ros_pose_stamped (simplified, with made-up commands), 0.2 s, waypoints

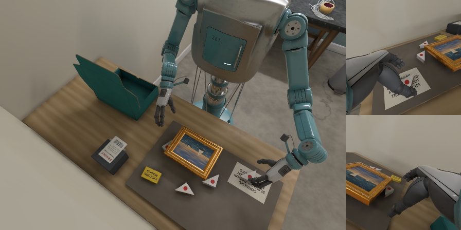R 535 -53 137, 30 40 -87, 94 2 33, 96, tips 15 -12 123, 21 106 124, 4 106 125. L 531 395 102, 0 -50 -86, -100 -1 1, 78, tips 15 -1 124, 21 -93 125, 4 -93 125. Base. Camera 908 236 922, -43 -30 -85, -56 83 -1
right_pose: {position: {x: 0.5348, y: -0.0526, z: 0.1372}, orientation: {x: -0.653, y: -0.713, z: -0.256, w: 0.025}}
right_gripper: {position: 0.0960}
right_thumb: {thumb_x: 0.0150, thumb_y: -0.0120, thumb_z: 0.1231}
right_index: {index_x: 0.0213, index_y: 0.1055, index_z: 0.1240}
right_middle: {middle_x: 0.0040, middle_y: 0.1061, middle_z: 0.1254}
left_pose: {position: {x: 0.5306, y: 0.3948, z: 0.1017}, orientation: {x: 0.688, y: -0.678, z: 0.183, w: 0.185}}
left_gripper: {position: 0.0777}
left_thumb: {thumb_x: 0.0154, thumb_y: -0.0005, thumb_z: 0.1244}
left_index: {index_x: 0.0215, index_y: -0.0932, index_z: 0.1255}
left_middle: {middle_x: 0.0043, middle_y: -0.0933, middle_z: 0.1254}
base: {forward: 0.0000, left: 0.0000, turn_left: 0.000}

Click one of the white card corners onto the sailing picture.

right_pose: {position: {x: 0.5350, y: -0.0527, z: 0.1370}, orientation: {x: -0.653, y: -0.713, z: -0.256, w: 0.025}}
right_thumb: {thumb_x: 0.0151, thumb_y: -0.0120, thumb_z: 0.1233}
right_index: {index_x: 0.0212, index_y: 0.1056, index_z: 0.1239}
right_middle: {middle_x: 0.0041, middle_y: 0.1059, middle_z: 0.1253}
left_pose: {position: {x: 0.5310, y: 0.4018, z: 0.0837}, orientation: {x: 0.629, y: -0.732, z: 0.167, w: 0.199}}
left_gripper: {position: 0.0779}
left_thumb: {thumb_x: 0.0154, thumb_y: -0.0004, thumb_z: 0.1244}
left_index: {index_x: 0.0214, index_y: -0.0935, index_z: 0.1255}
left_middle: {middle_x: 0.0044, middle_y: -0.0935, middle_z: 0.1254}
